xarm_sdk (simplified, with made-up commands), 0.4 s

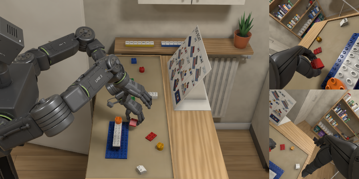R 537 -9 331, 0 0 -100, 100 0 0, 81, tips 13 -10 103, 18 89 104, 3 90 105, -11 90 102, -24 88 86. L 533 157 66, 0 0 -100, -94 34 0, 27, tips 13 -18 104, 20 -58 105, 6 -58 105, -8 -33 51, -17 -33 46. Base. Camera 530 -952 1172, 0 77 -64, 100 1 1
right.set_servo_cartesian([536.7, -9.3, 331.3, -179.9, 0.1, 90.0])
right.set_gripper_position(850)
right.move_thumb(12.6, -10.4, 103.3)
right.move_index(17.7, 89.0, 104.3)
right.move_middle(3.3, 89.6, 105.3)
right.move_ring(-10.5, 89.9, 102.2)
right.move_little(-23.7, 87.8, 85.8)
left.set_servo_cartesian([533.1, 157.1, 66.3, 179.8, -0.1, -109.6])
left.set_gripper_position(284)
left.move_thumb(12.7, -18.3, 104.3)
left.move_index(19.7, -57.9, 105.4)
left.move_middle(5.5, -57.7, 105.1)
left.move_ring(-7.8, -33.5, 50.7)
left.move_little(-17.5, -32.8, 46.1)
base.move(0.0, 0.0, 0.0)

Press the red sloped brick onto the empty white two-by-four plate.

right.set_servo_cartesian([536.9, -9.6, 331.2, -179.9, 0.1, 90.0])
left.set_servo_cartesian([482.9, 71.3, 106.7, 179.9, -0.1, -97.1])
left.set_gripper_position(126)
left.move_thumb(13.6, -32.7, 100.4)
left.move_index(18.8, -52.2, 103.2)
left.move_middle(5.0, -50.9, 102.6)
left.move_ring(-8.8, -33.4, 48.7)
left.move_little(-17.5, -32.7, 44.1)
base.move(0.2, -0.1, 0.0)
